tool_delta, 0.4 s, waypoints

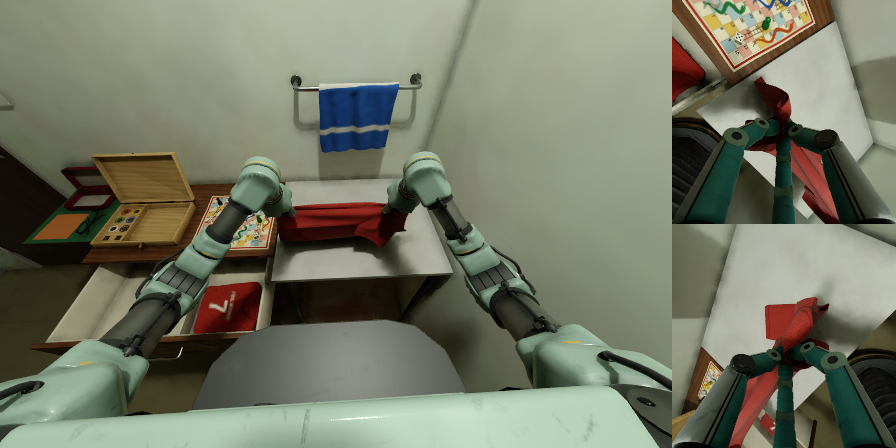R 183 512 498, -2 89 46, 4 47 -88, 3, tips 0 -4 147, 10 8 146, -10 8 146. L -165 513 483, -2 88 47, -3 -47 88, 4, tips 0 6 147, 9 -7 146, -11 -7 147. Base. Head -3 50. Camera 934, 0 77 64, 100 0 0

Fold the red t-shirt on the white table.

R500495488500500500541t500534473i463476462m536478465 L500506488500500500544t500465472i461524462m539524461 B500500500
